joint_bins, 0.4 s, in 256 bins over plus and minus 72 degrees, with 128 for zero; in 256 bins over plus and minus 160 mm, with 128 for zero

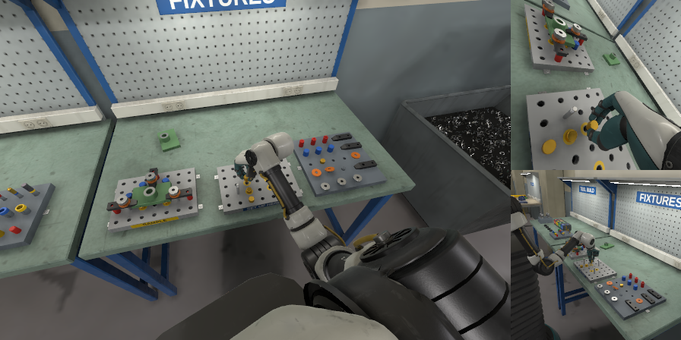R joints 12 14 105 28 -82 -19, 491 -253 922, 0 0 -100, 90 43 0, 13, tips 15 32 124, 23 60 125, 6 60 125, -10 43 56, -22 42 51. Torso joints 437. Base. Head -30 50. Camera 59 -42 1535, 56 -32 -77, -50 -87 0

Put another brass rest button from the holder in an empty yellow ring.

127 128 126 128 130 127 0 128 128 128 128 128 128 128 128 128 128 128 128 128 128 128 128 128 128 128 128 128
